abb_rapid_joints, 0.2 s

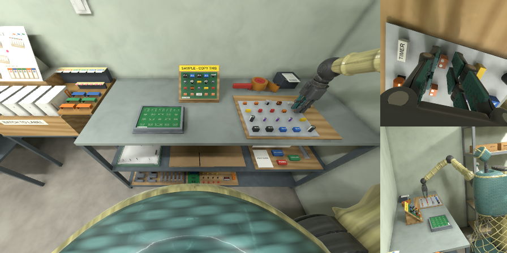R joints 154 50 -8 95 -50 -55 93, 651 -666 49, -1 -1 -100, -100 8 1, 24. Torso joints 509. Base. Camera 128 -7 554, 65 -5 -76, -7 -100 0
MoveAbsJ [153.9,49.9,-8.1,94.7,-49.9,-55.3,92.9], vmax, fine, tool0;
g_MoveTo 24.1;
Set_torso [509.3];
Set_base [0.0,0.0,0.0];

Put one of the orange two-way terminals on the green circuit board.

MoveAbsJ [153.5,49.9,-8.1,94.9,-50.0,-54.7,93.1], vmax, fine, tool0;
